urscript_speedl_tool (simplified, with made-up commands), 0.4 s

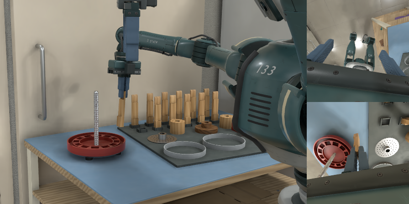R -102 341 1633, -5 99 -9, 81 9 57, 6. L -39 93 838, 0 100 0, -10 0 100, 110. Base. Camera 508, 0 22 98, 100 -2 0

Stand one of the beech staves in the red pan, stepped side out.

right: speedl(in_tool([-0.031, -0.130, 0.004, 0.15, 0.07, 1.29]), a=5)
right: rq_move(255)
left: speedl(in_tool([0.000, 0.000, 0.000, 0.00, 0.00, 0.00]), a=5)
left: rq_move(0)
set_base([0.000, 0.000, 0.000])
